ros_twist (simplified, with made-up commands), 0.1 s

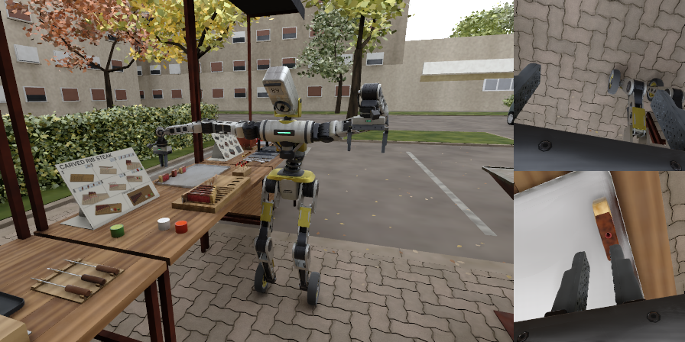R 204 -753 112, 0 1 -100, -6 -100 -1, 22. L 464 419 322, 0 0 -100, 0 -100 0, 110. Base. Camera 1593 404 518, -90 -35 -26, -35 94 -1

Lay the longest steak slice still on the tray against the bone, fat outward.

right_twist: {linear: {x: -0.011, y: -0.024, z: -0.062}, angular: {x: 0.00, y: 0.00, z: 0.04}}
right_gripper: {position: 0.022}
left_twist: {linear: {x: 0.000, y: 0.000, z: 0.000}, angular: {x: 0.00, y: 0.00, z: 0.00}}
left_gripper: {position: 0.110}
cmd_vel: {linear: {x: 0.000, y: 0.000}, angular: {z: 0.00}}
